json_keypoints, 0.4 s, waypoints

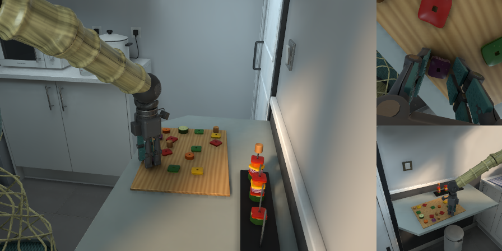R 694 -260 30, -1 0 -100, 33 -94 -1, 39. Camera 637 -1072 525, 20 88 -43, 98 -22 1
{"arm": {"points": [695.2, -260.1, 149.8, 684.7, -232.0, 29.9, 704.2, -287.3, 29.6]}}

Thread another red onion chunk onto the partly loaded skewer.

{"arm": {"points": [695.2, -259.8, 150.0, 686.7, -237.5, 30.1, 702.2, -281.4, 29.9]}}
